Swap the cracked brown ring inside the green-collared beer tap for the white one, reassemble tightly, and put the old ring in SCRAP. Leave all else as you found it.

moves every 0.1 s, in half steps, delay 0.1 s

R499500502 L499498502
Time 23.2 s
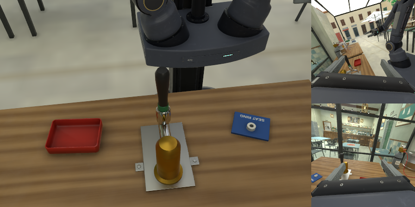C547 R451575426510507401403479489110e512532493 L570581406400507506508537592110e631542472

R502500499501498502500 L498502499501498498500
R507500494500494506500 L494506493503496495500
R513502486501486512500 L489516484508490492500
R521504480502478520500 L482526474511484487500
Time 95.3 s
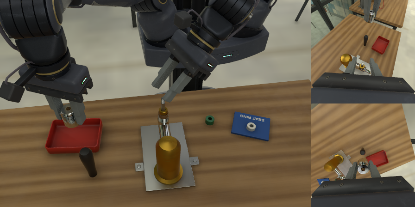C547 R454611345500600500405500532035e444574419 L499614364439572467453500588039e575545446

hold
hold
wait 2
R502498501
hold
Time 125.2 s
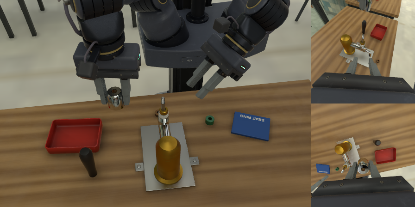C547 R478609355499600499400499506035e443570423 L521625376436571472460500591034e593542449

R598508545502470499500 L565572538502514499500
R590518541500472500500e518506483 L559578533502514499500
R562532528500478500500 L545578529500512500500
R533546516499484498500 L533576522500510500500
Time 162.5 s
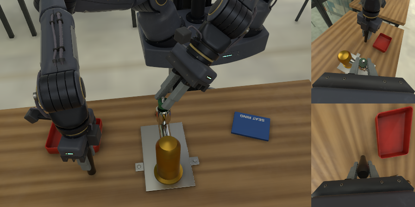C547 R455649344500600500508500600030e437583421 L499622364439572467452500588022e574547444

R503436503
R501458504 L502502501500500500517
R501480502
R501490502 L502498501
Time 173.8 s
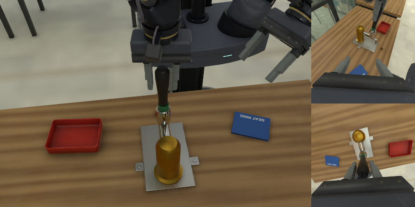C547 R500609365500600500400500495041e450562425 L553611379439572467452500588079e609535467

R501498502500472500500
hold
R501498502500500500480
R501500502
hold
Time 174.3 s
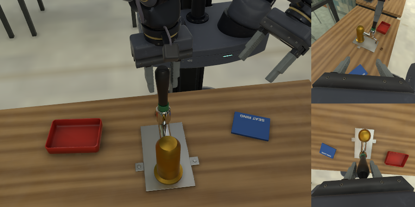C547 R500610365500600500403500474041e449564423 L553611379439572467452500588079e609535467

hold
hold
hold
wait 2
R501498502500546500500
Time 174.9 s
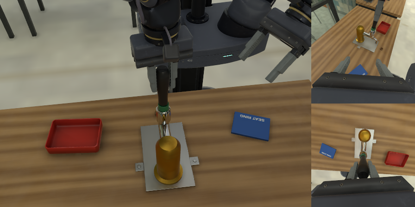C547 R500610365500600500403500474030e449564423 L553611379439572467452500588079e609535467

R501498502500594500500e508484508
R501498502500616500500
R501498502500616500500
R501498502500616500500e511480511
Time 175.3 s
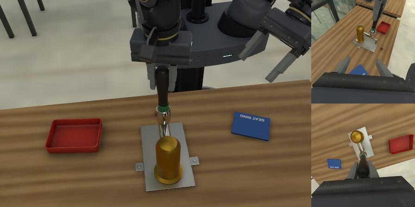C547 R500610365500600500404500527030e451561425 L553611379439572467452500588079e609535467

R501498502500616500500
R501498502500616500500
R501498502500618500500e513484511
R501498502500616500500
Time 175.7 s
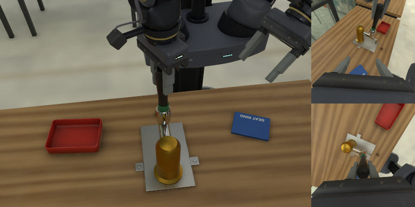C547 R500610365500600500455500589030e454556428 L553611379439572467452500588079e609535467

R501498502500616500500
R501498502500616500500
R501498502500616500500e512486507
R501498502500616500500
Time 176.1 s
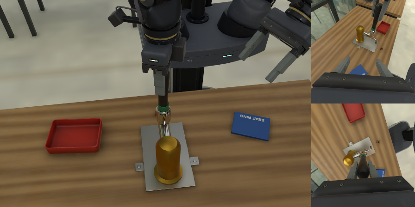C547 R500610365500600500535500594030e457552430 L553611379439572467452500588079e609535467

R501498502500618500500
R501498502500616500500
R501500502500616500500
R501500502500616500500e512492505
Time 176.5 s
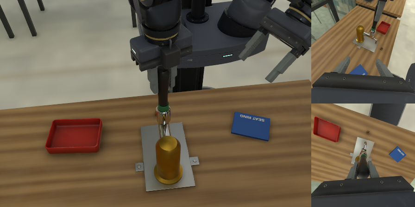C547 R500610365500600500593500536030e460549432 L553611379439572467452500588079e609535467

R501500502500618500500
R501500502499618498500
R501500502499618498500
R501500502500618500500
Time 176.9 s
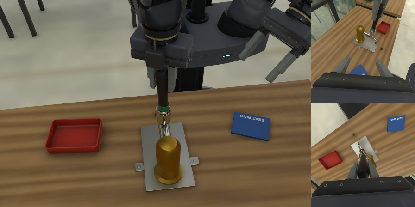C547 R500610365500600500590500456030e463546434 L553611379439572467452500588079e609535467

R501500502500616500500e512494505
R501500502500614500500
R501500502500618500500
R501500502500616500500
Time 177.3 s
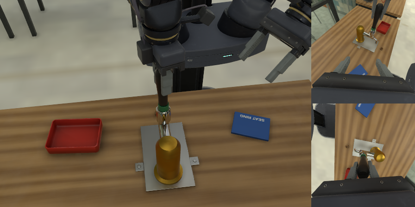C547 R500610365500600500527500404030e466545435 L553611379439572467452500588079e609535467

R501500502500616500500
R501500502500618500500e511494503
R501500502500608500511
R501500502500570500500
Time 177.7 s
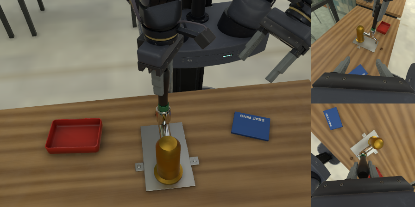C547 R500610365500600500456500410030e469543436 L553611379439572467452500588079e609535467

R501500502498528501500
hold
hold
hold
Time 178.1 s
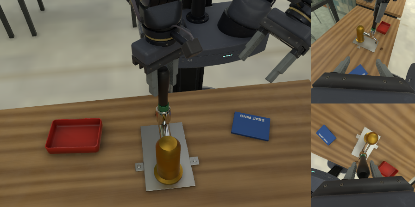C547 R500610365500600500423500436041e470542437 L553611379439572467452500588079e609535467

R499498502500490500500
R499498502500452500500
R501498502500412500500
R501498502500388500500
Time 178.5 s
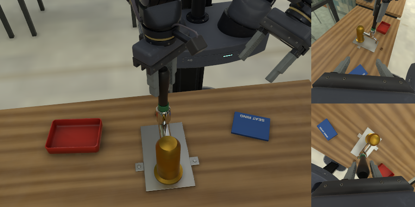C547 R500610365500600500432500427041e470542437 L553611379439572467452500588079e609535467

R501498502500384500500e483512490
R501498502500384500500
R501500502500382500500
R501498504500382500500
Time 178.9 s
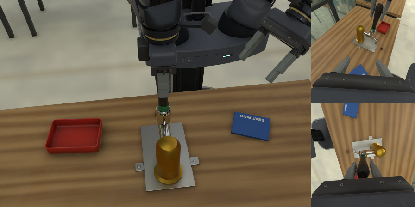C547 R500610365500600500506500400041e467544436 L553611379439572467452500588079e609535467

R499498502500384500500e483514490
R501498502500386500500
R501500502500384500500
R501498504500384500500
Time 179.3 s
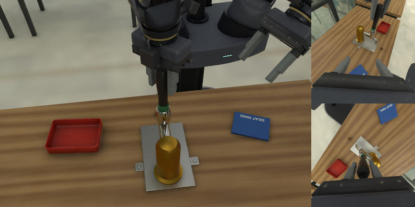C547 R500610365500600500578500438041e463546434 L553611379439572467452500588079e609535467

R499498502498382501500
R501498502498382501500e482516488
R501500502500386500500
R501500502501384502500
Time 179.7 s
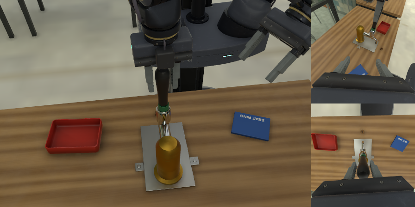C547 R500610365500600500596500527041e460548433 L553611379439572467452500588079e609535467

R501498502500384500500
R501498502500386500500e484518488
R501498502500386500500
R501498502498384501500
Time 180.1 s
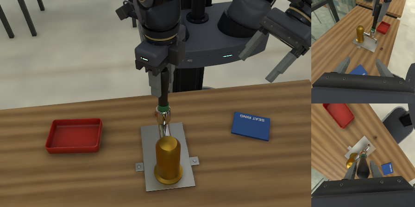C547 R500610365500600500546500589041e457552431 L553611379439572467452500588079e609535467

R501498502498382501500e484520488
R501498504500384500500
R501500502500384500500
R501498502500382500500
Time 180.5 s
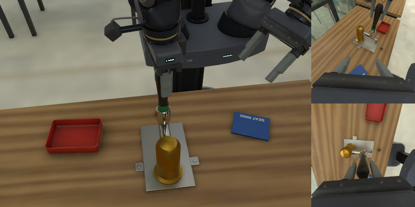C547 R500610365500600500464500593041e454555428 L553611379439572467452500588079e609535467

R501498502500384500500e486524485
R501498502498386501500
R501500502498384501500
R501498504500384500500e489526484
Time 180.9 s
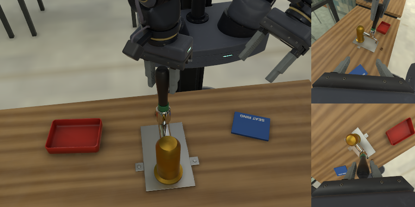C547 R500610365500600500407500537041e451560426 L553611379439572467452500588079e609535467

R501498504500388500500
R501498502500430500500
hold
R501498502500496500500
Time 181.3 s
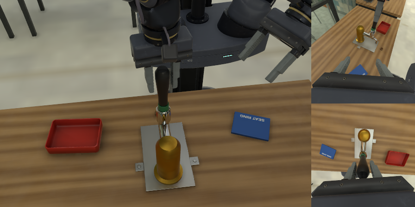C547 R500610365500600500403500475041e449564424 L553611379439572467452500588079e609535467

R501500502500500500479
hold
hold
hold
hold
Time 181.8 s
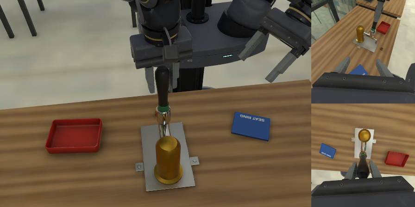C547 R500610365500600500403500474031e449564423 L553611379439572467452500588079e609535467

hold
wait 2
R501498502498546501500
R501498502500592500500e507484509
R501498502500616500500
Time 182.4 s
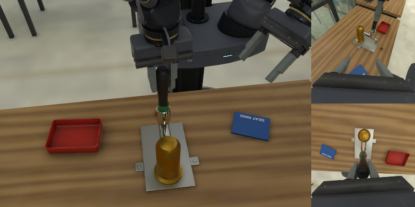C547 R500610365500600500401500485030e450563424 L553611379439572467452500588079e609535467

R501498502500618500500
R501498502500618500500e513480511
R501498502500616500500
R501498502500616500500
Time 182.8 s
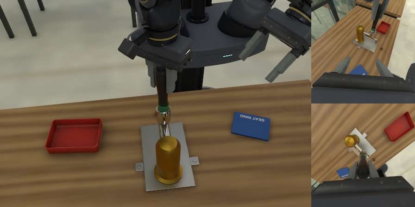C547 R500610365500600500423500563030e452558427 L553611379439572467452500588079e609535467

R501498502500616500500e513484509
R501498502500618500500
R501498502500616500500
R501498502500616500500
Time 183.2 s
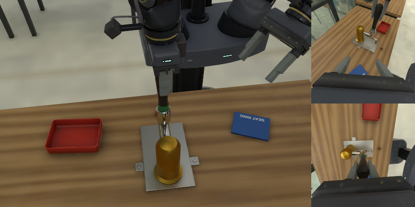C547 R500610365500600500484500599030e455554429 L553611379439572467452500588079e609535467

R501498502500616500500e514486506
R501498502500618500500
R501498502500616500500
R501498502500616500500
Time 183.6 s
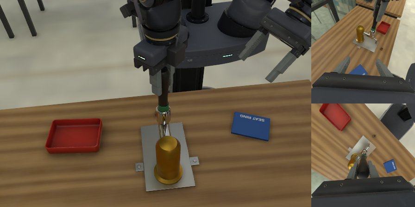C547 R500610365500600500571500571030e458551431 L553611379439572467452500588079e609535467

R501498502500618500500e514490504
R501498502500616500500
R501500502500618500500
R501500502499616498500
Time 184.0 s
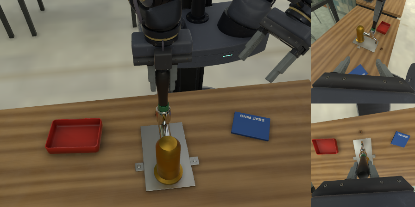C547 R500610365500600500600500495030e461548433 L553611379439572467452500588079e609535467

R501500502499616498500
R501500502499616498500e512494505
R501500502499614498500
R501500502499616498500
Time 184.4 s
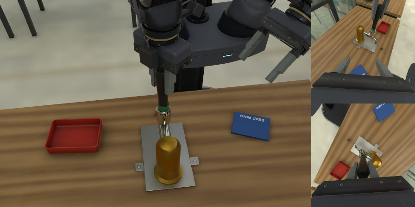C547 R500610365500600500564500423030e465545434 L553611379439572467452500588079e609535467

R501500502499618498500
R501500502499618498500
R501500502500616500500e511494503
R501500502500618500500
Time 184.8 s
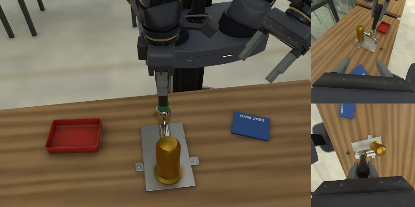C547 R500610365500600500496500400030e468543436 L553611379439572467452500588079e609535467

R501500502500610500511
R501500502498572501500
hold
R501500502500504500500
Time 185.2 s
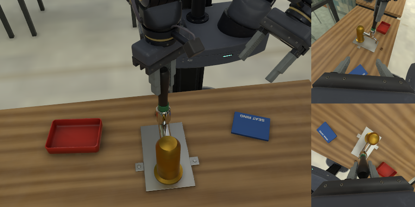C547 R500610365500600500424500434030e470542437 L553611379439572467452500588079e609535467

hold
hold
R501498502498492501500
R501498502498454501500
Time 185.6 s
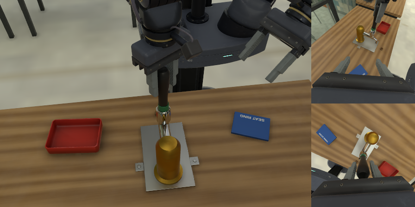C547 R500611365500600501423500436041e471542437 L553611379439572467452500588079e609535467

R499498502500410500500
R499498502500386500500e481512491
R501498502500382500500
R501498502500382500500
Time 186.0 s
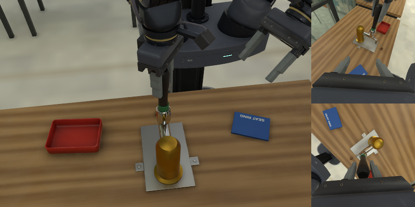C547 R500610365500600500465500406041e468543436 L553611379439572467452500588079e609535467

R501498502500384500500
R501498502500382500500
R501498502500384500500
R501498502500382500500e480514489
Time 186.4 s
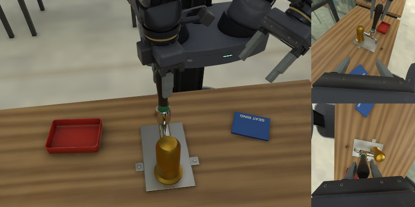C547 R500610365500600500546500411041e466545435 L553611379439572467452500588079e609535467

R499498502500382500500
R499500502500382500500
R501500504500384500500
R501498502500384500500
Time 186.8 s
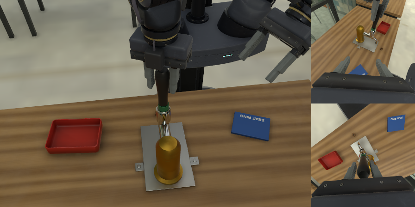C547 R500610365500600500597500475041e462547433 L553611379439572467452500588079e609535467

R501498502500384500500e484518488
R501498502500384500500
R501500502498382501500
R501498502498382501500
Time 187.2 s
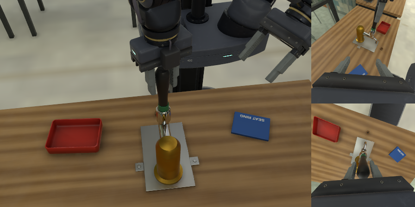C547 R500610365500600500584500555041e459550432 L553611379439572467452500588079e609535467

R501498504500384500500e484520486
R501498502500384500500
R501500502500386500500
R501498502498384501500
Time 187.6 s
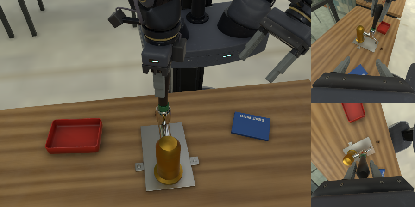C547 R500610365500600500525500597041e456554430 L553611379439572467452500588079e609535467

R501498502498382501500e485522483
R501498502500382500500
R501498502500384500500
R501498504500382500500
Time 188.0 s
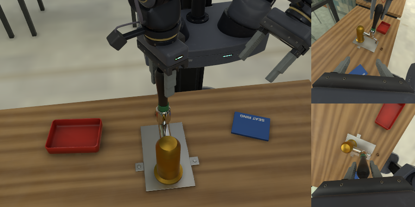C547 R500610365500600500446500584041e453557427 L553611379439572467452500588079e609535467

R501498504498384501500e487526485
R501500502500382500500
R501500502500392500500
R501498502500432500500
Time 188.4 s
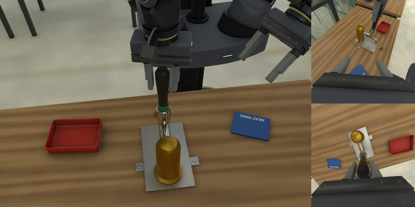C547 R500610365500600500400500505041e450562424 L553611379439572467452500588079e609535467

R501498502498472501500
R501498502
R501498504500500500480
hold
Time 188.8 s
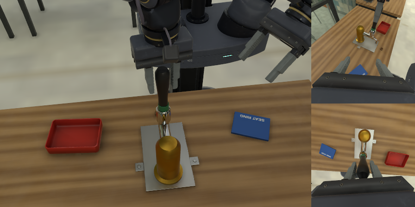C547 R500610365500600500403500474041e449563424 L553611379439572467452500588079e609535467

hold
hold
hold
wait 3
R501500502500546500500
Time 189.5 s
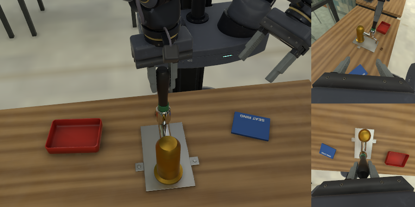C547 R500610365500600500403500474030e449563424 L553611379439572467452500588079e609535467

R501500502500592500500e508486506
R501500502500616500500
R501500502500616500500
R501500502500614500500e513482509
